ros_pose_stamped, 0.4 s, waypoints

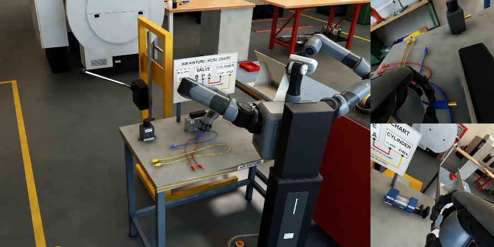R 406 -153 362, -2 4 -100, 100 7 -2, 12, tips 17 26 107, 26 67 109, 6 44 75, -13 40 67. L 427 318 32, 18 4 -98, 66 -74 9, 0, tips 16 -35 107, 24 -53 109, 6 -45 64, -14 -43 56. Base. Camera -1375 718 1070, 87 -14 -48, -14 -99 3
right_pose: {position: {x: 0.4058, y: -0.1526, z: 0.3615}, orientation: {x: -0.683, y: -0.730, z: -0.009, w: 0.021}}
right_gripper: {position: 0.0123}
right_thumb: {thumb_x: 0.0174, thumb_y: 0.0263, thumb_z: 0.1071}
right_index: {index_x: 0.0258, index_y: 0.0666, index_z: 0.1087}
right_middle: {middle_x: 0.0056, middle_y: 0.0437, middle_z: 0.0748}
right_ring: {ring_x: -0.0131, ring_y: 0.0404, ring_z: 0.0666}
left_pose: {position: {x: 0.4273, y: 0.3179, z: 0.0320}, orientation: {x: 0.929, y: 0.359, z: 0.094, w: 0.013}}
left_gripper: {position: 0.0000}
left_thumb: {thumb_x: 0.0158, thumb_y: -0.0347, thumb_z: 0.1070}
left_index: {index_x: 0.0245, index_y: -0.0528, index_z: 0.1085}
left_middle: {middle_x: 0.0056, middle_y: -0.0453, middle_z: 0.0638}
left_ring: {ring_x: -0.0135, ring_y: -0.0426, ring_z: 0.0564}
base: {forward: 0.0000, left: 0.0000, turn_left: 0.000}

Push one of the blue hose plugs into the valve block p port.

right_pose: {position: {x: 0.4048, y: -0.1527, z: 0.3619}, orientation: {x: -0.683, y: -0.730, z: -0.009, w: 0.021}}
right_gripper: {position: 0.0124}
right_thumb: {thumb_x: 0.0175, thumb_y: 0.0262, thumb_z: 0.1072}
right_index: {index_x: 0.0255, index_y: 0.0667, index_z: 0.1088}
right_middle: {middle_x: 0.0056, middle_y: 0.0437, middle_z: 0.0741}
right_ring: {ring_x: -0.0131, ring_y: 0.0404, ring_z: 0.0667}
left_pose: {position: {x: 0.4437, y: 0.3231, z: 0.0323}, orientation: {x: 0.928, y: 0.360, z: 0.096, w: 0.015}}
left_gripper: {position: 0.0001}
left_thumb: {thumb_x: 0.0180, thumb_y: -0.0414, thumb_z: 0.1042}
left_index: {index_x: 0.0235, index_y: -0.0464, index_z: 0.1047}
left_ring: {ring_x: -0.0134, ring_y: -0.0427, ring_z: 0.0570}
